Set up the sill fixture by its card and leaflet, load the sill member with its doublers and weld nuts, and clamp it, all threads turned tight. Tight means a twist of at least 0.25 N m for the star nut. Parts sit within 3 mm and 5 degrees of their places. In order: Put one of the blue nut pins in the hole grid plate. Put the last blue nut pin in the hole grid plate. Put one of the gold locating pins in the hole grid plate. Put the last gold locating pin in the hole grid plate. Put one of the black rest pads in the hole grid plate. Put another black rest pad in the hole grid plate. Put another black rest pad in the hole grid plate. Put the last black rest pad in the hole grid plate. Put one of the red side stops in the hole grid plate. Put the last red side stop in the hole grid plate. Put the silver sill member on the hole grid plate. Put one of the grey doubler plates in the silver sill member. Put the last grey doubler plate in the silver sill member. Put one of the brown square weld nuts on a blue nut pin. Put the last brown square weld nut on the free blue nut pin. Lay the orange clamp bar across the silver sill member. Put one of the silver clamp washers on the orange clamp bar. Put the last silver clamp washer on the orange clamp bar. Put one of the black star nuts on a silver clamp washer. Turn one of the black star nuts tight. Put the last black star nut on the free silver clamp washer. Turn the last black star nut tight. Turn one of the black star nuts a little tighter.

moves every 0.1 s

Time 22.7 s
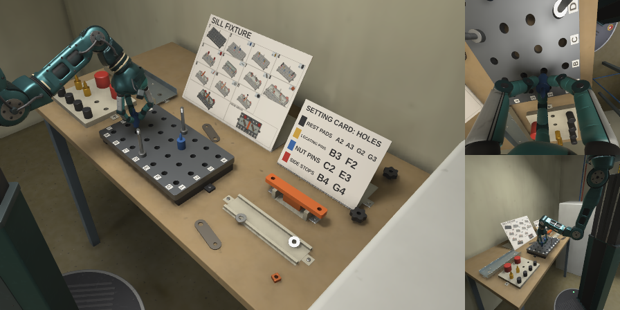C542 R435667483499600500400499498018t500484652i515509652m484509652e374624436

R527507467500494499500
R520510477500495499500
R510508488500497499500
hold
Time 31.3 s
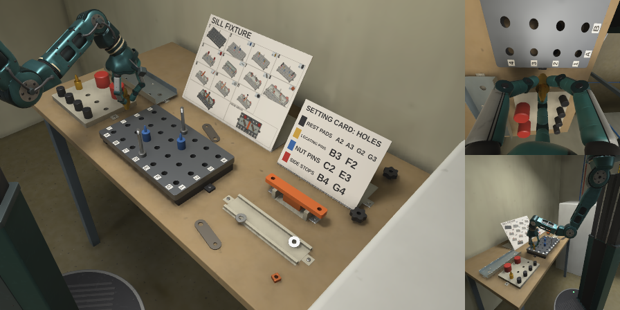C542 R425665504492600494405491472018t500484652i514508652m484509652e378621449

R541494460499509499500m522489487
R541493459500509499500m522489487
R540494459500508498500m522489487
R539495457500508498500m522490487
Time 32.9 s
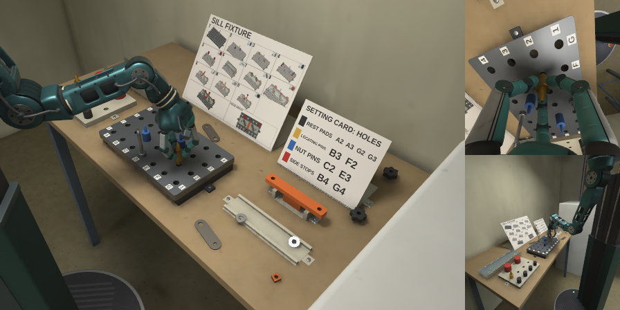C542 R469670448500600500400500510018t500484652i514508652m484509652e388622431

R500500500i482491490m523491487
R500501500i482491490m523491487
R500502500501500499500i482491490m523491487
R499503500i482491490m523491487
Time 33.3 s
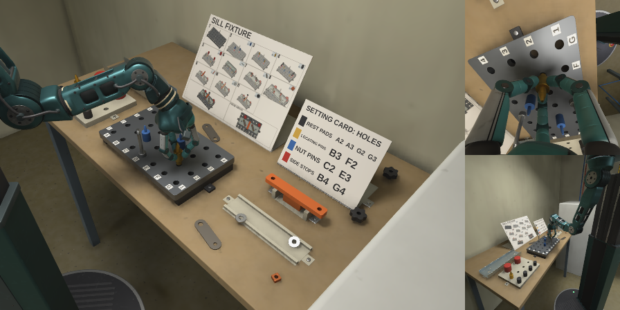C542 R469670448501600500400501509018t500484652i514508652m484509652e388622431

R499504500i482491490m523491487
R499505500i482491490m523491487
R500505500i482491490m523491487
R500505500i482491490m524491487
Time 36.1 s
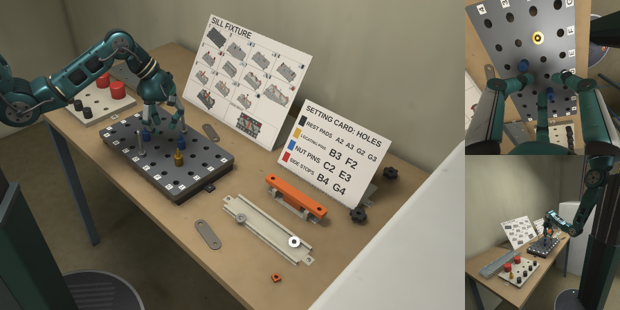C542 R457659463502600497400501495036t500474653i523513652m477513653e382623435

R463503542500491502500
R463504542500491502500
R463504542500491502500
R462504542501491502500
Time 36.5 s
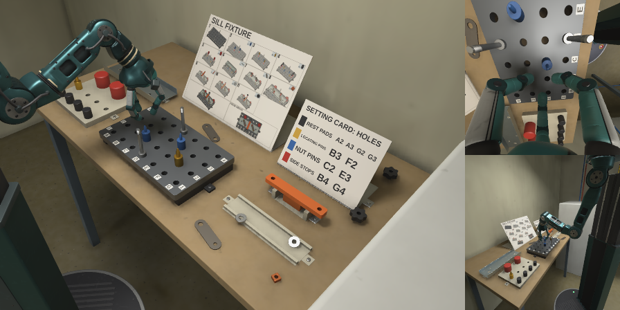C542 R439660483500600495402499481036t500474653i523513652m477513653e378624438

R461504541501492502500
R461504541501492501500
R461504541501491501500
R461504541501491501500
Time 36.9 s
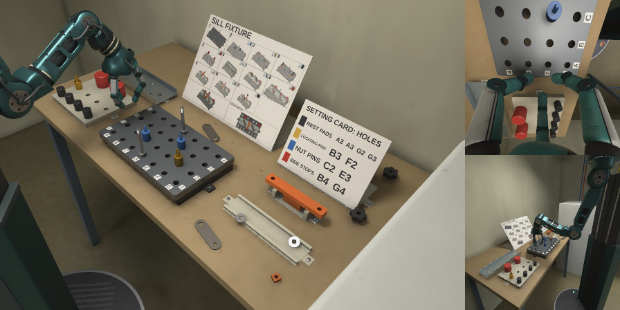C542 R423662500499600496405498469036t500474653i523513652m477513653e374623443

R461503541501491501500
R461503541501491501500
R461503540501491501500
R461503540501491501500
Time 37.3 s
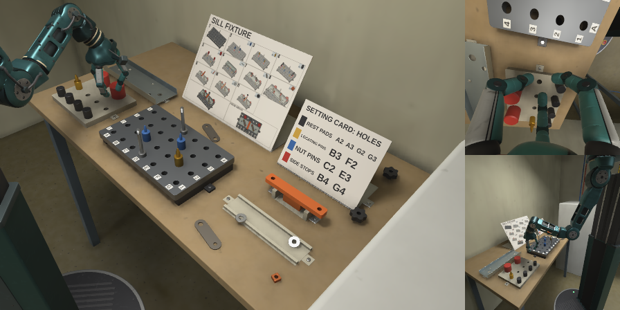C542 R406663517499600496410497457036t500474653i523513652m477513653e372621451

R460503540502491501500
R460503540502491501500
R459503540501491501500
R460503540501492500500
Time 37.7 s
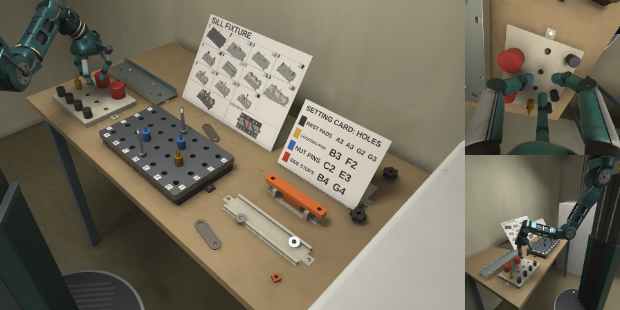C542 R390664534498600497417497445036t500474653i523513652m477513653e368617461

R460503539502492500500
R460505539503491500500
R462511536502490500500
R467519532502490500500
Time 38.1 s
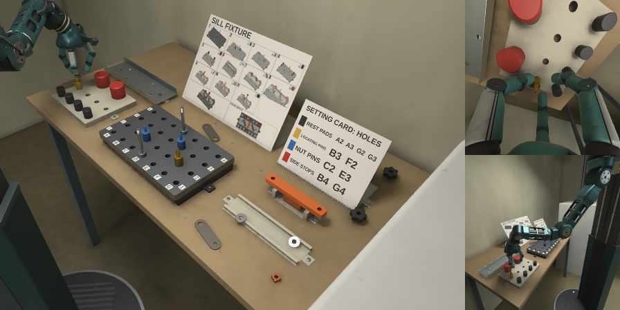C542 R373667550499600499424499435036t500474653i523513652m477513653e362610473

R480527520501493499500
R492531508
R500529501501499500500
R501523500
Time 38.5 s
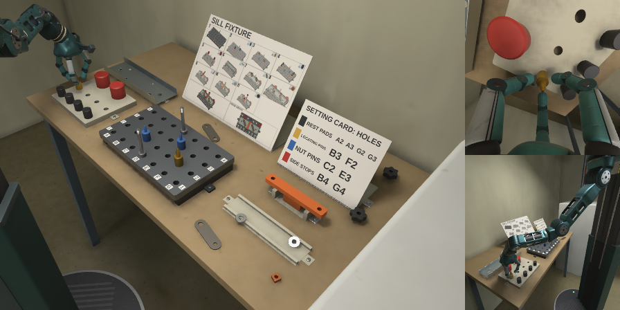C542 R367678556500600499429500430036t500474653i523513652m477513653e359606479

R501513499
hold
R500501500
Rt500503500i498499500m503498500
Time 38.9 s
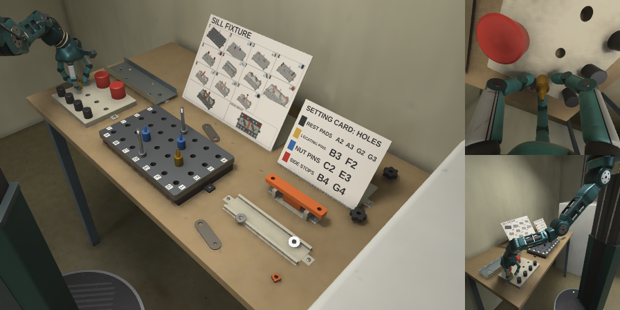C542 R368681555500600500429500430036t500474653i523513652m477513653e359605480

Rt500505500i496498500m505497500
Rt500505500
Rt500505500i496498500m505497500
Rt500505500i496498500m505497500
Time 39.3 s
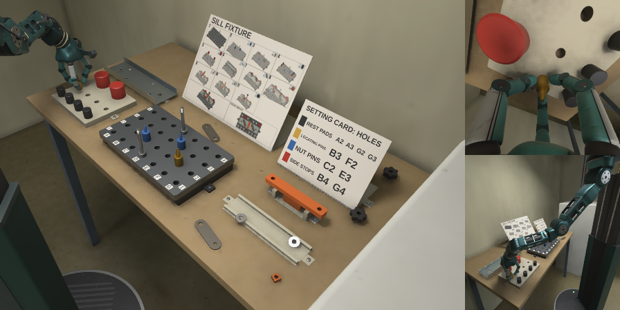C542 R368681555500600500429500430025t500480653i519511652m482510653e359605480

Rt500505500i496498500m505497500
Rt500503500i496498500m500500499
Rt500500499i496498500
Rt500507497i493496497m509495496
Rt500512494i488493493m516490492
Rt500513494i487492492m518490491
hold
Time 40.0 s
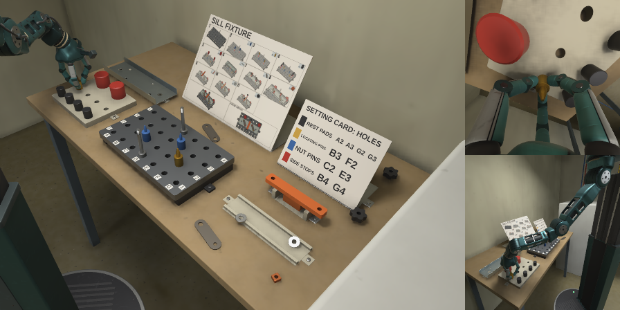C542 R368681555500600500429500430019t500483652i515509652m485509652e359605480

Rm516491492
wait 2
R500492500
R502484499
R511480491500503500500
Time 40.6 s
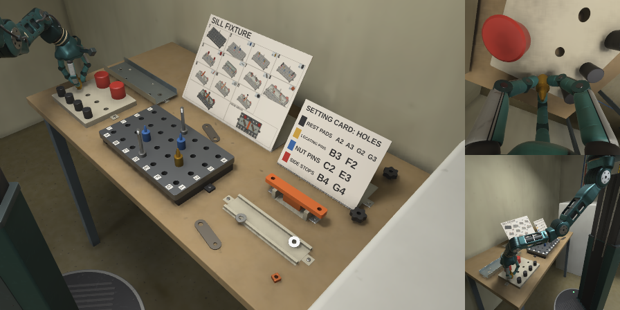C542 R368678555500600500429500430019t500483652i515509652m485509653e359606478

R523481482499506500500
R535485473499508500500t500514494i485492491m517489490
R542491467499508500500t500515493i483490490m519488489
R544495463499508500500t500517492i481489488m521487487
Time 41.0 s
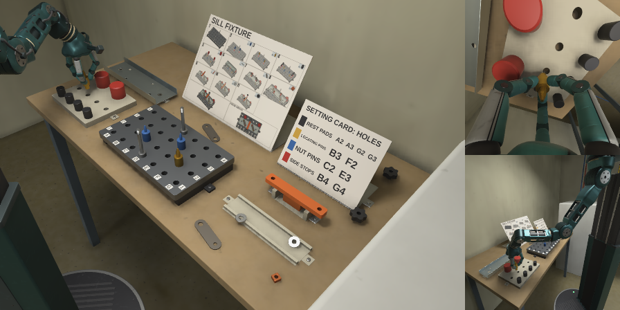C542 R381672545500600500422500437018t500483652i515509652m485509653e365614468

R545495463499508500500m521487487
R544495463499508500500m521487487
R544496463499509500500m521487487
R544496463500509500500
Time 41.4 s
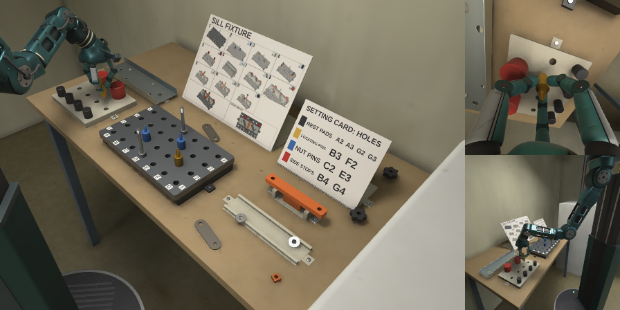C542 R397670532499600499416499446018t500483652i515509652m485509653e371619457

R545496463500508500500
R545496462500508499500
R544496462499508499500
R543496462499509499500
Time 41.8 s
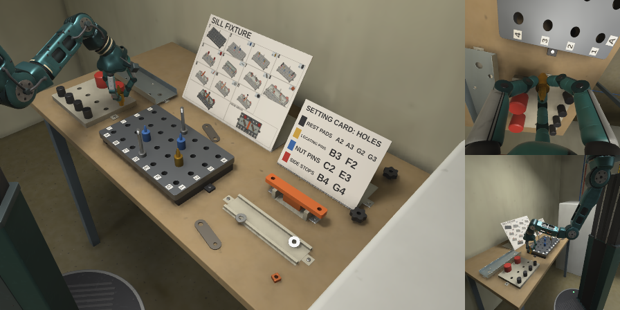C542 R418668514499600500409499458018t500483652i515509652m485509653e375622448

R543496462500509500500
R543498462500508499500m521487488
R542500463500508499500m521486488
R534506469500508499500m521486488
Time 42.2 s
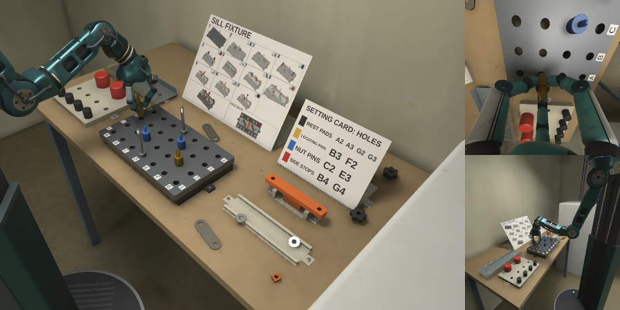C542 R436667498500600500405500469018t500483652i515509652m485509653e378623442

R524510478500506500500m521486487
R512508488m521486487
R504502497500501499500m521486487
Rm521486487
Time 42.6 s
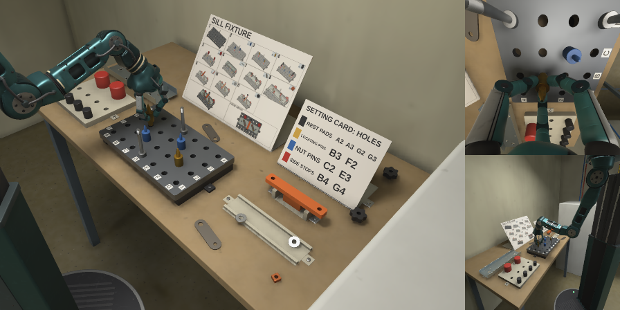C542 R443670492499600500403500475018t500483652i515509652m485509653e380623441

Rm521486487
R500500500m521486487
R500501500501500500500m521486487
R499502501502500500500m521486487
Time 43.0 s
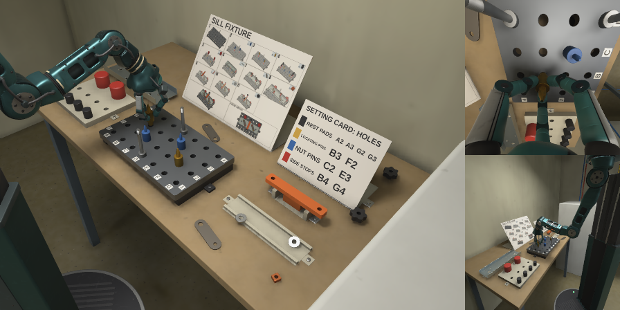C542 R442670492500600501403500475018t500483652i515509652m485509653e380623441

R499503501m521486487
R499504500m520486487
R499505500m520486487
R500505500m520486487
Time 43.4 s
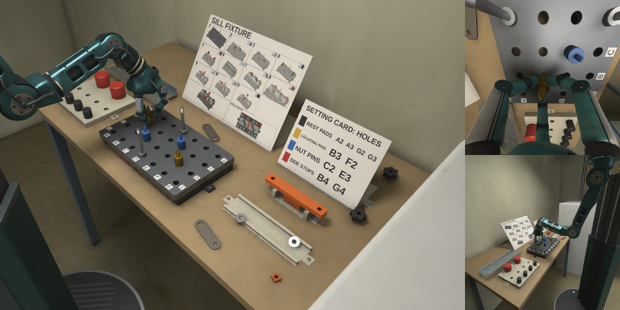C542 R442672492500600502403500475018t500483652i515509652m485509653e379623440

R500505500i482490489m520486487
R500505500m520486487
R500505500m520486487
R500505500m520486487
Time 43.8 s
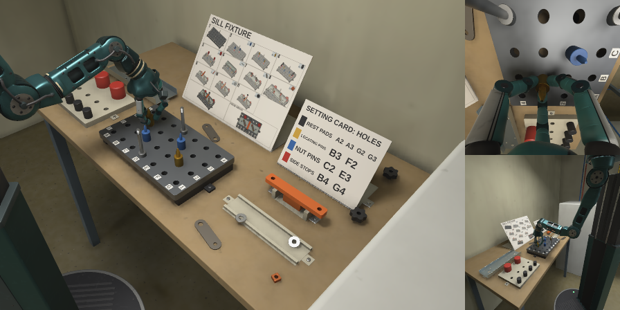C542 R442674492500600502403500475018t500483652i515509652m485509653e379623440

R500505500m520486487
R500505500i481490489m520485487
Rm520486487
Rm520486487
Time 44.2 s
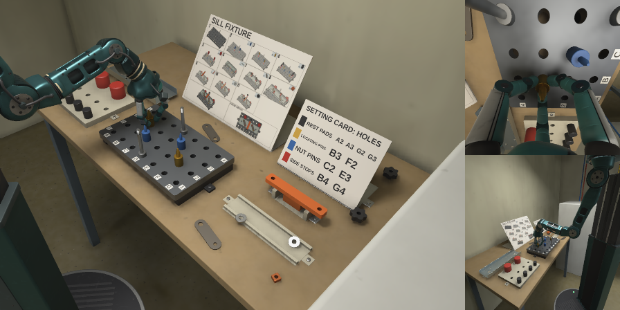C542 R442675492500600502403501475018t500483652i515509652m485509653e379623440

R500503500500500501500m520486487
Rt499516492m520486487
Rt499516492m520486487
Rt500512494i486492492m515489491
Rt500504498i495497497m505496497
R499502500t500499500i501500500m499500500
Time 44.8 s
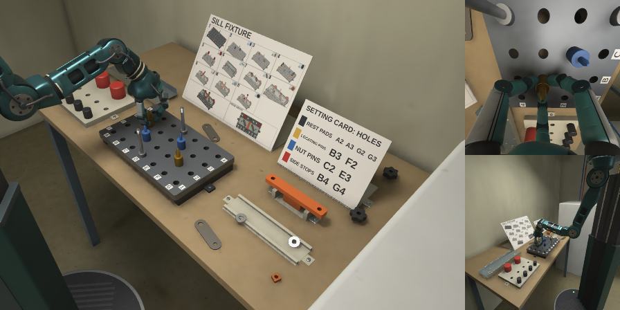C542 R442675492500600502403500475019t500483652i516509652m484509653e379623440

R499501500t500499500
Rt500498500i501501500m499501500
R500500500t500498500i502501500m498501500
R500497500
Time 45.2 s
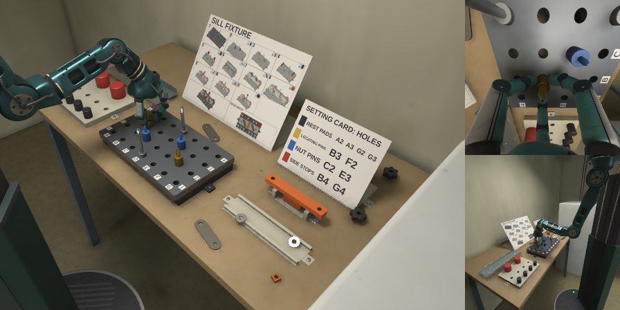C542 R442675492499600502403500475024t500480653i518510652m483510653e379623440

R500485500500501499500t500493500i507504500m493504500
R498472501500502499500t500492500m493504500
R487465505499505498500
R474467510498508498500
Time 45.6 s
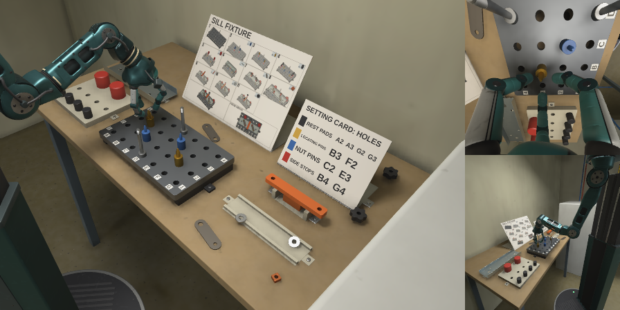C542 R439663494502600502402502479039t500472653i524514652m476514653e379623441

R460483515498509499500
R451500518498509501500
R447510519499508502500
R447513519500508502500
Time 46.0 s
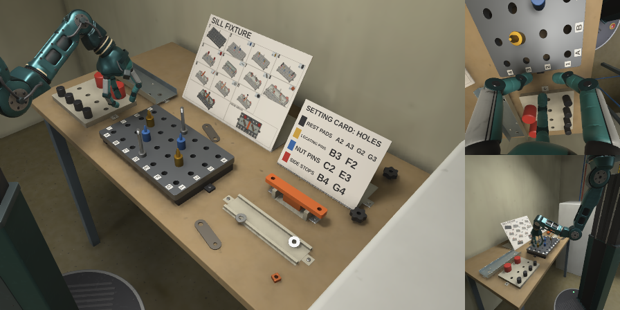C542 R419663501502600500400501492040t500472653i524514652m475514653e373623443

R447514519500508501500
R448514519500508501500
R448515518500508501500
R451517517501507501500
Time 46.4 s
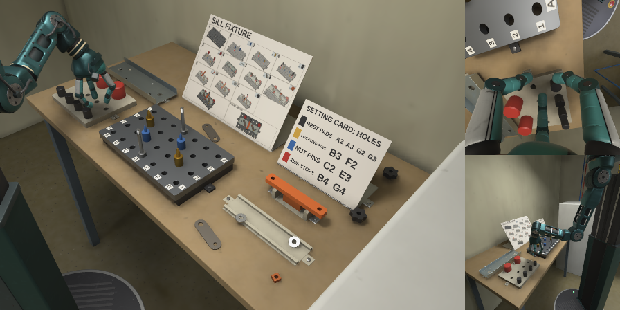C542 R397669509501600499400501503040t500472653i524514652m475514653e368623445

R461523514501506501500
R474528509500505501500
R488527504500503501500
R497522501
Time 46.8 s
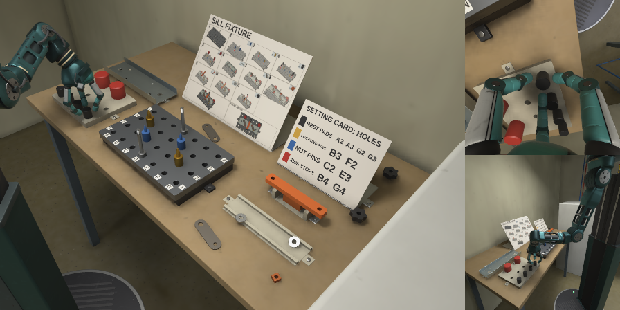C542 R387679512501600500400501509040t500472653i524514652m475514653e365623448

R500513500
hold
hold
Rt500503500i498499501m503498500
Rt500506500i496498501m505497500
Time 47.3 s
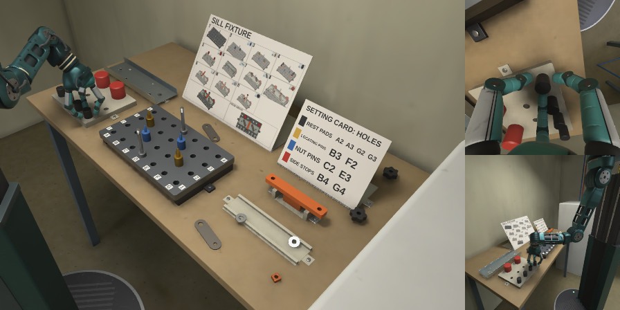C542 R387681512500600500400500509040t500472653i524514652m476514653e365623448

Ri496498500m505497500
Rt500506500i495497500m505497500
Rt500505500i495497500m506497500
Rt500505500i495497500m505497500
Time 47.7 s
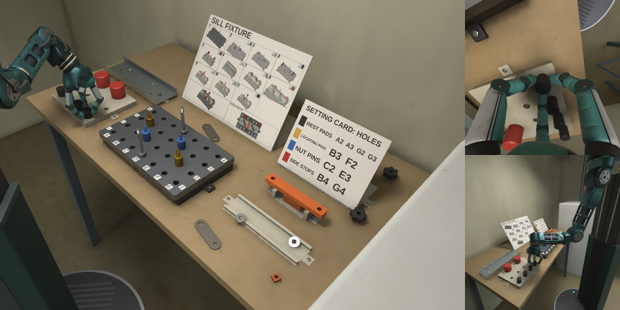C542 R388681512500600500400500509027t500479653i519511653m481511653e365623448

Rt500501500i495497500m501499499
Rt500504498i495497497m506496497
Rt500510495i487493493m514492492
R500501500t500513494i485491491m518490491
hold
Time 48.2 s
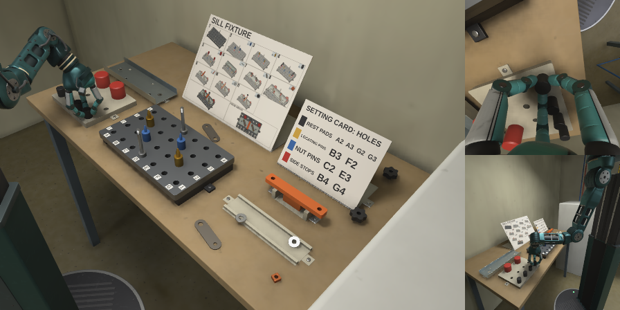C542 R387681512500600500400500509023t500481652i517510652m483510653e365623448

hold
R500492500m516491492
R501484499
R509478496499501501500
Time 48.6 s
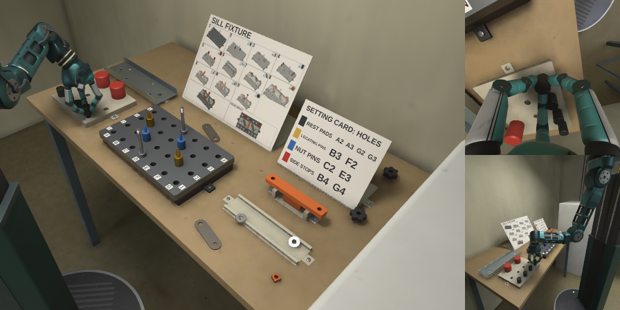C542 R388677512500600500400500509023t500481652i517510652m483510653e365623448

R519476492498502502500
R533476488497503503500t500513494i484491491m518489490
R543478483497503503500t500515493i482490490m520488489
R548481480497503503500t500517492i480489488m522487487
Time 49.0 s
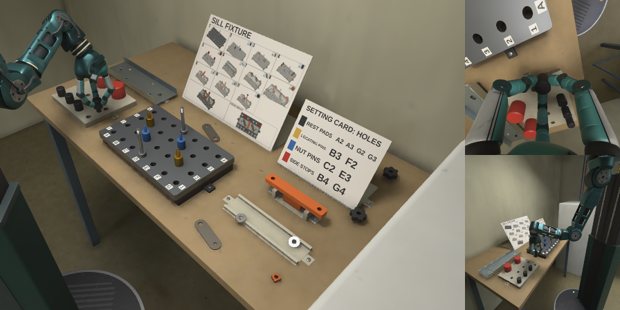C542 R402668506496600496401496513022t500481652i517510652m483510653e369622448

R548483479497503503500
R548484478497503502500t500516492
R548484478498503501500
R547486476498504501500
